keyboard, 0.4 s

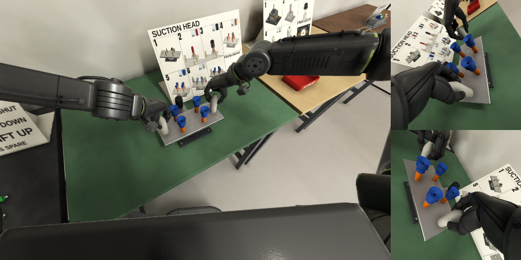R 73 389 385, 2 100 0, -90 2 44, 20, tips 14 25 104, 20 58 105, 5 57 105, -8 33 51, -17 33 46. L -109 387 281, -1 100 -1, -46 -2 -89, 20, tips 15 -24 104, 20 -56 105, 5 -57 105, -8 -33 51, -17 -33 46. Base. Camera 510, 0 84 55, 100 0 0

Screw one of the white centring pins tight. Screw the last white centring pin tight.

R> a1 r1 s1 e36 x14 thumb 0 1 0 ring 0 0 -1 little 0 0 -1 L> a1 f1 w2 e36 x14 thumb -1 6 1 index 0 -3 1 middle 0 -3 1 ring -1 -1 -2 little -1 -1 -1
